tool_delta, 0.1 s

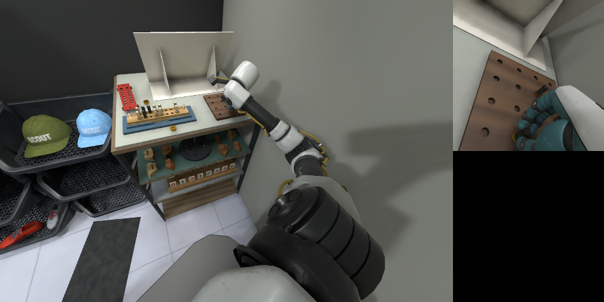R 55 402 603, -1 100 5, -7 -5 100, 7, tips 15 36 125, 24 59 125, 6 58 126, -10 40 66, -22 39 60. Base. Head -46 45. Camera 456, 7 76 64, 100 -9 0

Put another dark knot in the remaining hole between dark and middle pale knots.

R501500500500500500493t500505500i500495500m500495500r500500500l500500500 B500500500
